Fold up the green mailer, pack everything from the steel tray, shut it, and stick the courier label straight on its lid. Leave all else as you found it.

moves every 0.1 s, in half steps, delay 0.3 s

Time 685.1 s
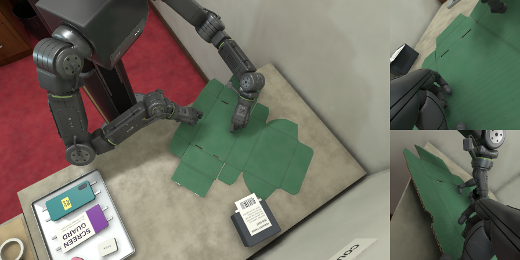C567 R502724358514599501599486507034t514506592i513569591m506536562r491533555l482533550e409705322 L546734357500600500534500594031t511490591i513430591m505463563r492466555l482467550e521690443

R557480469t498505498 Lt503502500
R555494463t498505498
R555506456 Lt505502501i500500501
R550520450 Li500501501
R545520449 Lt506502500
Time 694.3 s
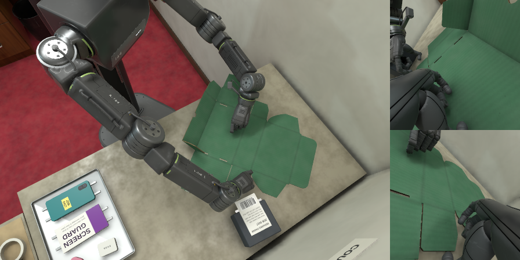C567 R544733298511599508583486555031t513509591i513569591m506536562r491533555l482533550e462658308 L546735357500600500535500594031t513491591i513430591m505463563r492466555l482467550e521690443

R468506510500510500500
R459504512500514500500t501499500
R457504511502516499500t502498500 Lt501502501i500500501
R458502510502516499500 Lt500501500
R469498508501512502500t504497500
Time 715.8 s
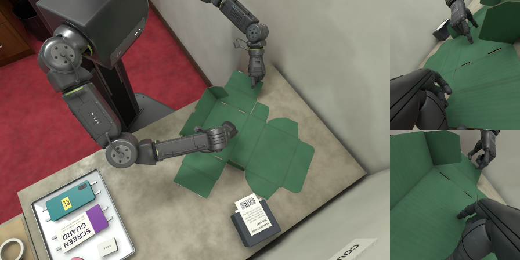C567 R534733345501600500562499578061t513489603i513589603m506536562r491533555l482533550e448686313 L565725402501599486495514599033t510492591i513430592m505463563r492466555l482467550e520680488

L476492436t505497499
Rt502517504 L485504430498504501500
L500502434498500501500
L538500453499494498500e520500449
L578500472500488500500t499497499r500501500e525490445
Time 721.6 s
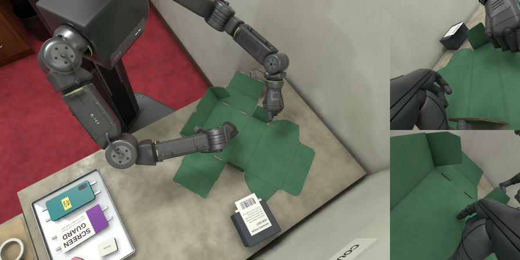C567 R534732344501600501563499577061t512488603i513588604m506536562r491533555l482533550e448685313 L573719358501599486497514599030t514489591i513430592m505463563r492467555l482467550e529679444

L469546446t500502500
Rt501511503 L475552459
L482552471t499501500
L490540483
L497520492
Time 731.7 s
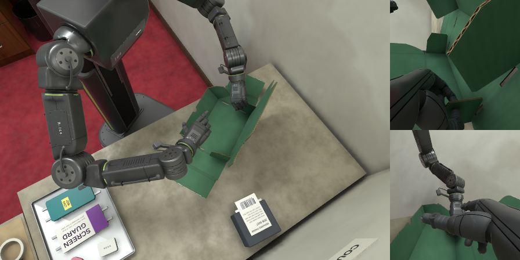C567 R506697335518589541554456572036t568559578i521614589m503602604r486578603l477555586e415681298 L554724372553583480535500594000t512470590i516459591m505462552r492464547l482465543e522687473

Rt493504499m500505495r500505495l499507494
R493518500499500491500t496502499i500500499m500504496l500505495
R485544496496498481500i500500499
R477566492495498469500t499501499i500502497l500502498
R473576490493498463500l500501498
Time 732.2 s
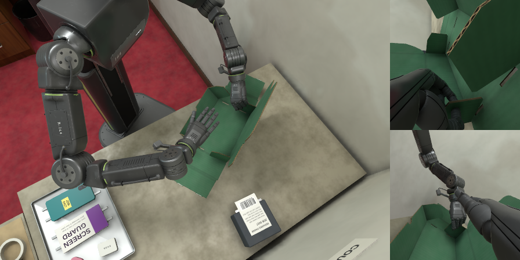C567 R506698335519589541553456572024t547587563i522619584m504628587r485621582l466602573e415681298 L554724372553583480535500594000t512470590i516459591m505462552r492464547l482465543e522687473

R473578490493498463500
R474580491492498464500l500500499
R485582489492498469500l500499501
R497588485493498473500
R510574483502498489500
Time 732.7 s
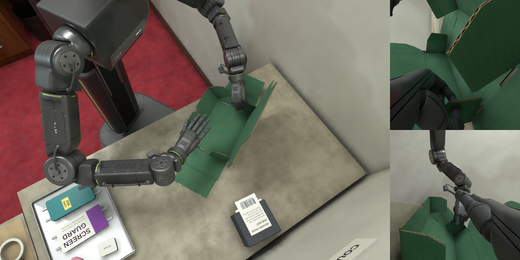C567 R502713332540584538540447575025t547587562i523620581m504629586r485622582l466604570e404688303 L554724372553583480535500594000t512470590i516459591m505462552r492464547l482465543e522687473

R520552483510498507500
R525530487519500526500
R529520489521500537500e561494493
R530518491521500537500
R533520491518500532500t500499501
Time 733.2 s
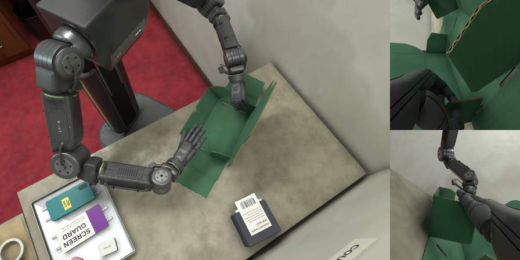C567 R504726329544580541536442573024t547588562i523620581m504629586r485622582l467603572e408695309 L554724372553583480535500594000t512470590i516459591m505462552r492464547l482465543e522687473

R534520493516500526500
R535522497512502521500
R534522500509500516500t500499503
R533524501504500512500t501498503
R521522502503500508500t500498504
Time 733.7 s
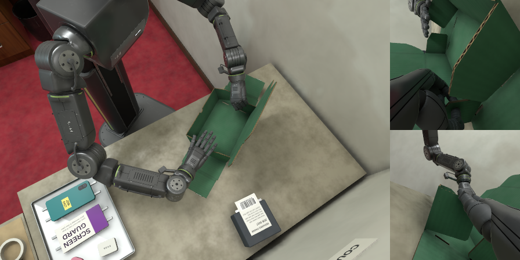C567 R510730327526581553549442565023t546589560i523620581m504629586r485622582l467603572e421694309 L554724372553583480535500594000t512470590i516459591m505462552r492464547l482465543e522687473

R506520505
Rt500498504l498498503
R498516504t501497505l497497504
R500516503500500507500l496497504 Li505517485
Rl495496505
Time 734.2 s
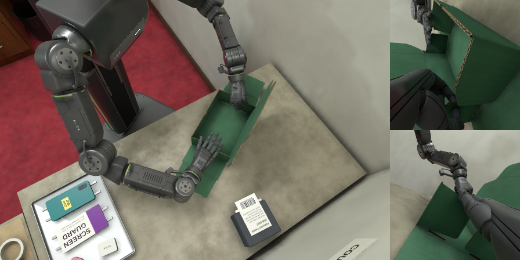C567 R514731328523580555551442563023t545589560i523620581m504629586r485622582l470606568e427694311 L554724372553583480535500594000t512470591i516459591m505462552r492464547l482465543e522687473

Rt502497504l494496505
Rt502496505l494495506
Rl494495506 Lt503487493i503512491
Rt503496504l493494507 Lt501497498i501503498
Rt506495504l493494507 L503494500502498506500t500501500i500499500
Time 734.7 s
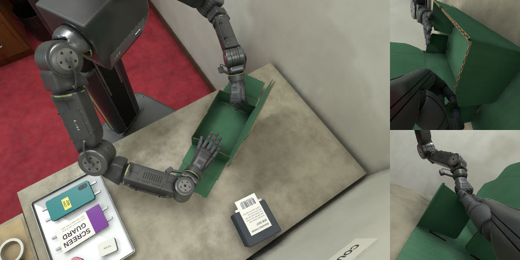C567 R514731328523580555551442563023t543589562i523620581m504629586r485622582l469607568e427694311 L553724372553583480535500594000t512470591i516459591m505462552r492464547l482465543e522687473

Rt507495503l493493507 L506470505506496518500t500502500
Rt508495503l492493507 L507446510509494530500t500502500i499498500
Rl492493506 L504432517509492537500t500503500i499498501
Rt506496503l493493506 L498434521507490541500t501506500i499491500m500500502r500500501l500500501
Rt505496503l494492507 L494442526504488544500t500510500i498486500m500503504r500501504l500501503
Rt504497503 L496450535503484542500t500514501i498483499m500500504r500501503
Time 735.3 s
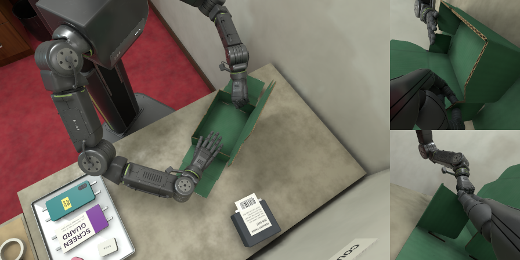C567 R514731328524580555551442564025t546587563i523620581m504629586r485622582l467605570e427694310 L554719374544588484533501595000t512472591i516457592m505462552r492464547l482465543e525683473

Rl496493506 L506462547500482542500t500515503i498482500m500500505r500501505l501501504e506472533
Rl496493506 L522474563499478537500t500510502i498487500m500500505r500500503l500500503
Rt502496504l496493506 L547494580496474532500t500505500i499492500m500500505
Rl497493506 L563512592493470525500t499501498r500500502
L573528595492470520500l500500501
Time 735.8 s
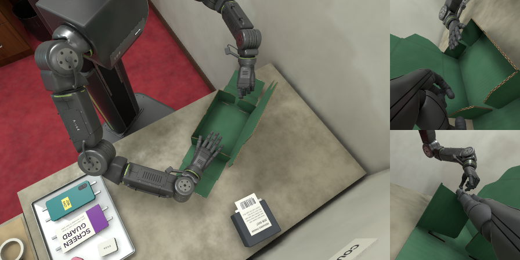C567 R514731328524580555550442564025t548587562i523620581m504629586r485622582l465602572e426694310 L552708382517598489521507597027t513489593i513436592m505463558r492465552l482467547e527677478

Rt504496504l497494506 L568542589494474516500t500500499m500500501
Rt506495504 L555560571496480512500r500501501
Rl497495505 L540576553
Rt502497504l497495505 L526588533500494503500
Rt502497504l497496504 L515584521l501501501
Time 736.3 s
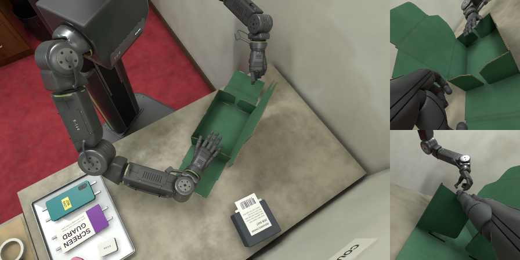C567 R514731328524580555551442564025t547587562i523620581m504629586r485622582l466601573e426694310 L565712400502599486500514599031t512491591i513430592m505463562r492465554l482466549e523675489

L507558510
Rt501497504l496496504
hold
Rt501497504
hold
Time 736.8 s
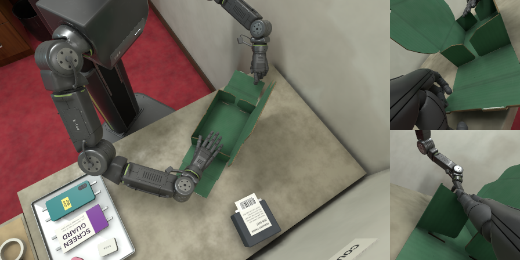C567 R514731328524580555551442564025t548587562i523620581m504629586r485622582l467603572e426694310 L569727407501599485496515599031t512491591i513430592m505463562r492466555l482467550e520679489

hold
hold
L502502496
L504502495
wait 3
Rt503497503l496494506 L492510479
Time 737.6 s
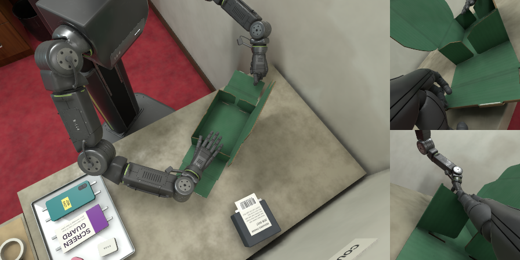C567 R514731328524580555550442564025t546587563i523620581m504629586r485622582l467604571e426694310 L569727407501599486496514599031t512491591i513430592m505463562r492466555l482467550e520679489

L482516461
L475500451500508500500
L475474454500516500500
Rl495493505 L474458457500524500500
L471460459500526500500t500498500i500503500
L475474476496524501500t501500500i501508500
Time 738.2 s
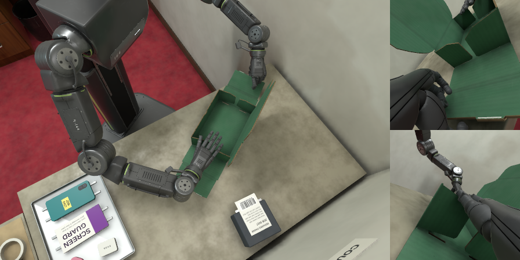C567 R514731328524580555550442564025t547587563i523620581m504629586r485622582l467604571e426694310 L566728402501599486498514599031t512491591i513430592m505463562r492466555l482467550e521681486

Rl495496503 L480490497490520503500i501511500
Rl496498502 L486500515485516503500t501500500i502512500
Rt503496504 L489504523483514504500i501512500
Lt500495499i500502498m500500499
L496502508494506502500t501488498i501505496m500500497r500500498l500500498
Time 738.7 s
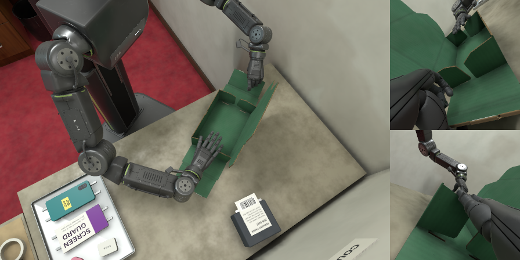C567 R514731328524580555551442564024t546588562i523620581m504629586r485622582l466602571e427694310 L561722397498598482514518597027t513491591i514439592m505463562r492466555l482467550e522681484

Lt501481496i502509493
Li502509495m500500497r500500497l501500498
Rl497496505 Lt501491498i501505498m500500497l501500498
Lt501493499r500500498
Lt502489497i501506499m500500497r500500498l500500498
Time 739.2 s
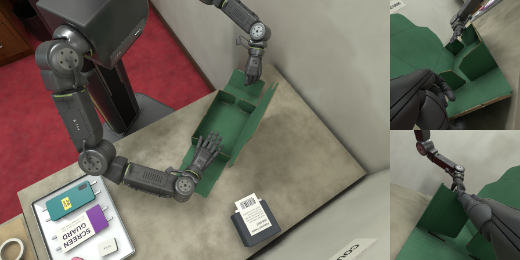C567 R514731328523580555551442563025t546587562i523620581m504629586r485622582l465604570e427694310 L559722399495597476520524595008t513478589i516452587m505463560r492466553l482467548e520681486

Rl498493508 Lt503483492i502511497r500500498l500500498
Lt503483492i502511497m500500498r500500498
Rl497492509 Lt503482491i501509498m500500498r500499498l500500498
Rl496492508 Li501509498
Rt502497503l496493507 L500498493t503481490m500500498r500499498l500499499
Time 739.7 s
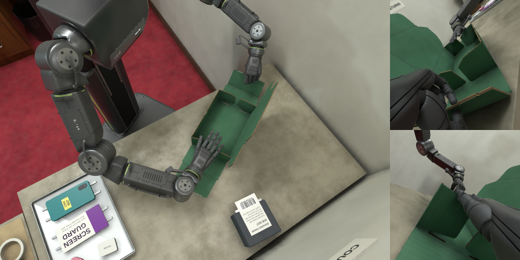C567 R514731328523580555551442564025t546587563i523620581m504629586r485622582l467604570e427694310 L559722400495597476520524595000t514473589i517461585m505463556r492466550l482467546e520681486

L497480485509502499500t504481488i502509495m500500498l500499499e514482495
Rt502497503l495495505 L490460473519506496500i502510494m500499498
Rt504496503 L484442460527508493500t504481487i502510493r499499499l500499499
L476438449530508494500
Rt505496502l494493506 L471442442527506493500
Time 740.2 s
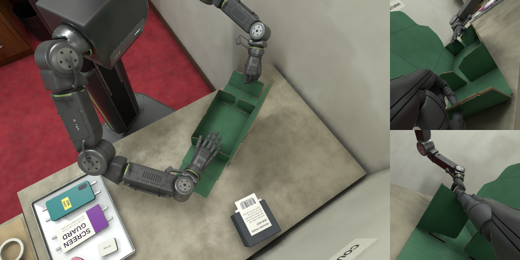C567 R514730328524580555550442564025t546587563i523620581m504629586r485622582l468603572e426694310 L559721399495598478521522595000t513473591i517461587m505463554r492465548l482466544e522679485

Rt506496502 L469448436525506494500e538470443
Rl494492506 L465458429524504495500e542460438
Rt500498503 L462466422524502495500e543450433
Rt498499504l493494504 L460480420524500495500e539448428
Rt498498504 L460492420523500494500i503511491e534448424
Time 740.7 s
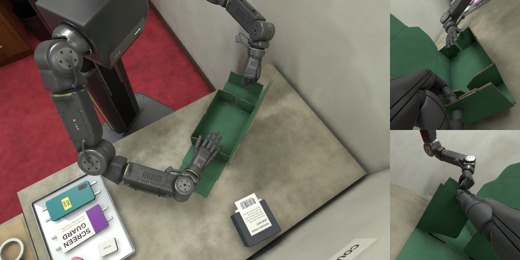C567 R514730328524580554550442564026t548586562i523620581m504629586r485622582l468602573e426694310 L553709389500600498526502596000t513473592i517461588m505462552r491464547l482465543e530673475

Rt497499505l492495503 L464506425518500494500e525458425
Rt501497504l492495502 L469514432515500497500e514478434
Rt497499504l492495502 L479516453e506492454
Rt498498503l492496501 Li503512488
Rl492496500
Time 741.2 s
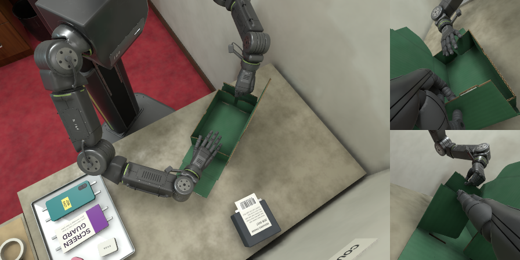C567 R513730328524580554550442564025t545587563i523620581m504629586r485622582l468601574e426694310 L545705374505599514527485595000t512473592i517460590m505461552r491464547l482465543e537663459

Rt500498504l494498499
Rl495498499
Rt502497504l496499498
Rl497500498
Rl498501498 Lt505481488i503513487
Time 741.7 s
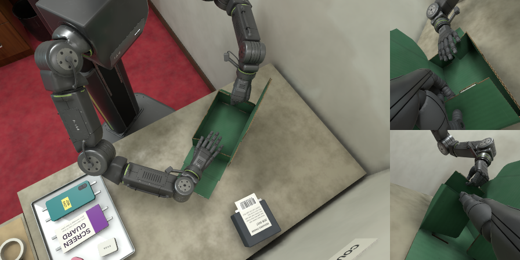C567 R514731328523580555551442563023t540589562i523620581m504629586r485622582l463601572e427694311 L542706370506598518527482594001t512473592i517460590m505461552r491464547l482465543e537662456

Rl498498503
Rl501497505
Rt502497504l500496506 Lt505482492i502512492m500502501
Rt503497503l500496506 Lt504492501i500503504m500504510r500501502l500500501
Rt502498503l500496505 Lt503508512i497479516m499496534r500505520l502505509
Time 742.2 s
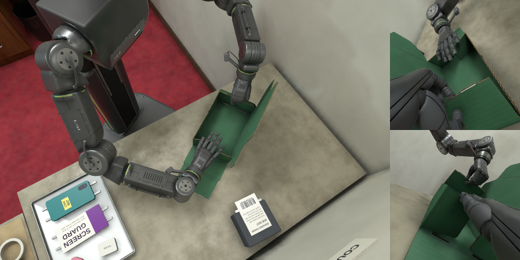C567 R514731328522580555552442563023t539589562i523620581m504629586r485622582l461604568e427694311 L542706370506598518527481594001t512473592i517460590m505461552r491464547l482465543e537662456

Rt504497503l501496505 Lt500526513i499460515m498467550r499487547l502501532
Rt503498503l501496505 L503504500498498501500t499534508i500458507m498453542r496452552l498476546
Rt503497503l500496505 Lt499529501i502476500m499456521r498447535l490446534
Lt499516498i502489497m500472504r500461510l492447513
Li502494498m500483499r501485499l498467496
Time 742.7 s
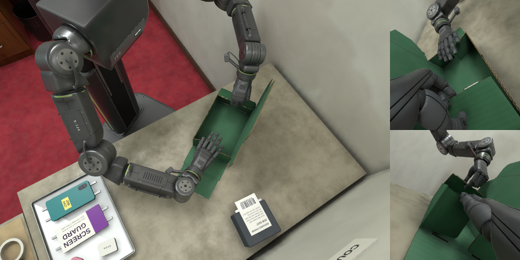C567 R514731328523580555551442563023t539589562i523620581m504629586r485622582l466603570e427694310 L543706370505598517527482595035t514488605i515428607m504452595r491465581l486471563e537663456

Rt503498503 Li501496499m500484498r500490498l501488495
Rt504497503l497496504 Lm500493499
Rt503498503 Lm500499500r500493498
Rl496496504 Lm500504501l500498499
L501500502r501500500
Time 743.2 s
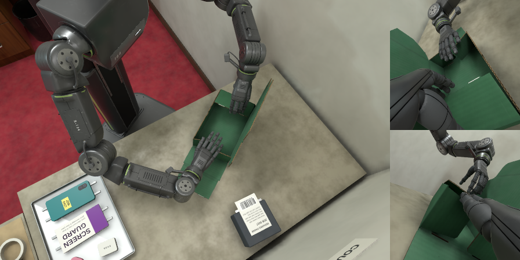C567 R514731328523580555551442563023t539589562i523620581m504629586r485622582l468603571e427694311 L543706370505599516526483595081t513510603i517411604m503408605r489413603l477415587e537663457

L506486513490500497500r500501501
Rl496496504 L511468526480500492500t500496502i500502501m500503500r500504501l500502501
L518456539470500489500i500507501m500508500r500509500l500506503
L520452549469500488500t501500500i500512501m500512500r500512500l500508504
Rl496496505 L527456559469500490500t500502500i500512500m500511500r500511500
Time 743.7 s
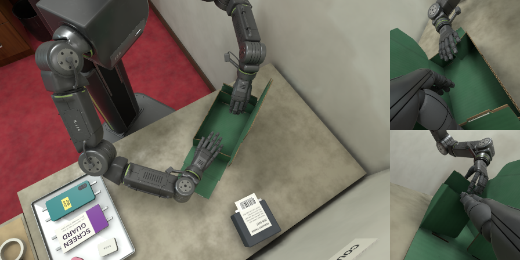C567 R514731328523580555551442563023t539589562i523620581m504629586r485622582l468603571e427694310 L543705371506599514526485595081t512511603i517411604m503410606r490410602l477412586e537663460

L531464568470498492500t500497501i501500500m500499500r500504500
Rt503497503l496495505 L537478579472498495500t500483503i500503501m500501500r500503500l500503501
L541492586476496497500t500496501i500502500m500502500l500499500
Rl495493506 L544504589481496501500t500495500i500503500r500504500l500503501
Rl495496504 L542510590485496503500t500495499i500501500m500505500
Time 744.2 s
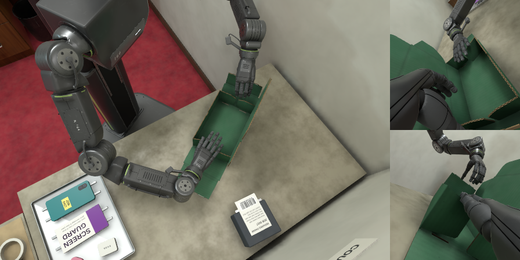C567 R514731328523580555551442563023t539589562i523620581m504629586r485622582l467604571e427694311 L549696382513599491525505597074t513507604i518422606m503420606r490423602l477421590e533661481

Rt502498503l495497503 L542514590487498502500t500497500i500501500m500501500
Rt503498503 L541520589487498502500t501483500i500510499m500506499
Rt502498503l495496504 L541536581482498503500t500501499i500501499m500502499
L534554569479500505500t500501499i500499500m500501500e466502542
L526576550476502505500t499505499i500496500e473518524
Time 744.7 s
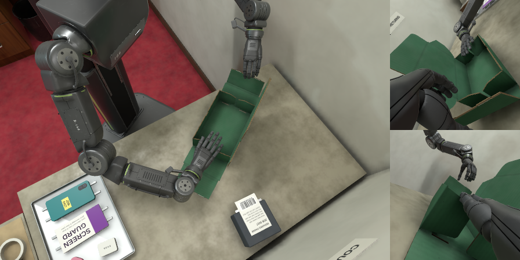C567 R514731328523580555551442564023t539589562i523620581m504629586r485622582l467604571e427694311 L557697401513597478523518596059t513497605i518426606m504425606r490426602l477424591e524659498

L512590528472502505500e480536507
L494594485459504507500
L475590441441504510500
L468574410428502509500e460646437
L466558401425500509500e444664415
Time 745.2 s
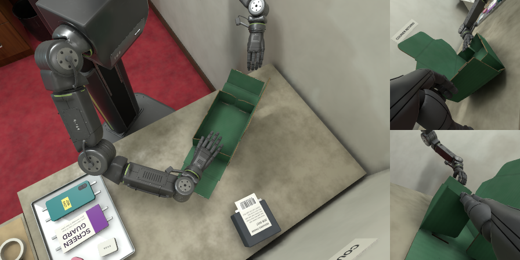C567 R514731328523580555551442564023t539589562i523620581m504629586r485622582l466604571e427694311 L563710412510592461523536591055t512495605i518427605m504427605r490427602l477424591e518664503

Rl496495504 L471538408441500507500e442642411
L474518415462502505500e458600420
L482490427481508501500
L491470435494514499500
L499458444502522499500i500507501
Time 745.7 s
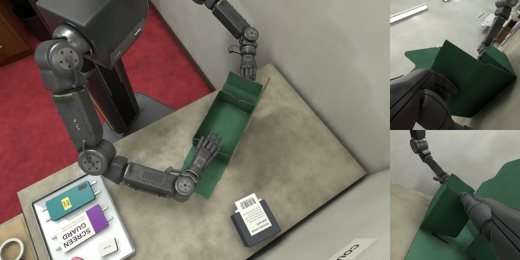C567 R514731328523580555551442564023t539589562i523620581m504629586r485622582l466603572e427694311 L556722394503564423520575563056t512495605i517425605m504427605r490427602l477424591e509693487

Rt503497503 L501456450506526498500i500504501
L499464447515528497500
L497474443524526493500
Rt502498503l498496503 L492484437538522488500i500499500
Rt503497503 L490496438548516481500t500498500i500501499m500502500r500502500l500504500
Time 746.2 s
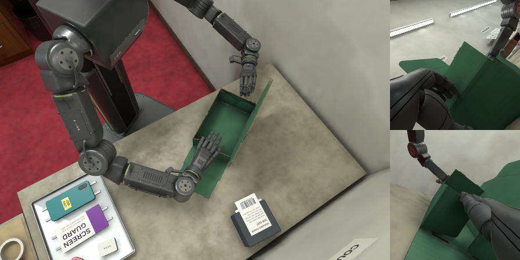C567 R514731328523580555551442563023t539589562i523620581m504629586r485622582l465603572e427694311 L554715382493561421528577557054t512495605i518429606m504427605r490427602l477424591e515692477

Rt502498503l498497503 L494504453552504470500t500495500i500503499m500505500r500505500l500506500e552440483
Rl498499502 L502510472551494461500i500504500l500506500
Rt503497504l498499502 L506508491536490464500t500495500i500504500m500505500r500505500l500504500
Rt502497504 Lt500496500i500503500m500501500r500505500l500504500
Rl497495505 Lt501491499i500507499m500502499r500502500l500501500
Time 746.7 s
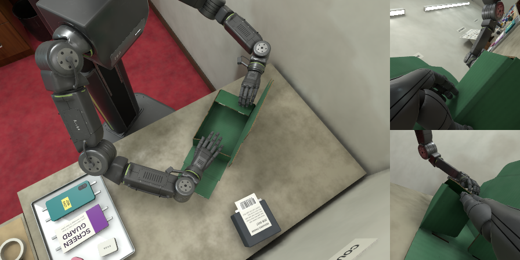C567 R514731328523580555551442563023t539589562i523620581m504629586r485622582l466602571e427694311 L553714371493582444544553573049t512492605i518431605m504430605r490430602l477429591e526682471

L502502499502500499500t501490499i500508500m500503500
Lt501490499i500508500m500503500r500504500l500504500
Rt503497504l497495505 Lt500493499m500503500r500506500l500506500
Rt502497504l497495505 Li500506499r500507500l500506500
Rt503497503l497495505 Li500506499m500502499l500504500
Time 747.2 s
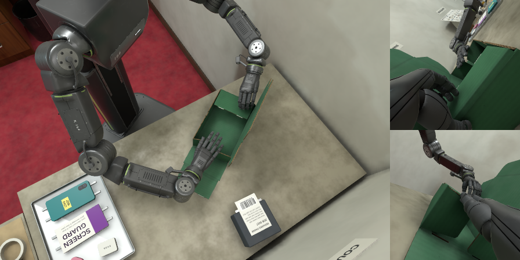C567 R514731328523580555551442563023t539589562i523620581m504629586r485622582l467603571e427694311 L554715371506589454547538580038t513485604i518434605m504434605r490434602l477433591e528679472

Rt502498503l496495505 L498506497506498498500m500502500
L497516495519496492500r500501500
Rt503497503 L495526496530492486500t500496500i500503500
Rl497496504 L497534495536490484500t501498500m500499500
Rt503497503 L497538495536490484500t502495500i500503500m499500500
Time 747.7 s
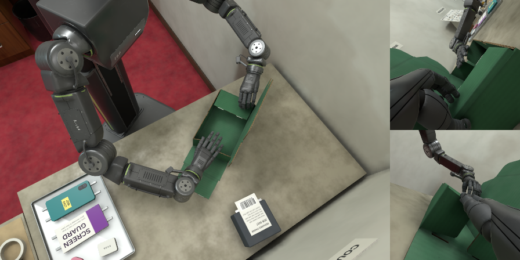C567 R514731328523580555551442563023t539589562i523620581m504629586r485622582l467602572e427694311 L554715371507589455546537581035t513484604i518436605m504437605r490441602l476440591e528678472

L498538497534490486500t502494499
Rt503498503l497496504 L498538501528492485500t501493499i500504500m500502500r500502500l500502500
Rl497497503 L497542500522492482500t501493499i500505500m500503500
L497544500513494481500t501495500r500502500l501502500
L496540498504496482500t501498500i500502500r500502500l501502500
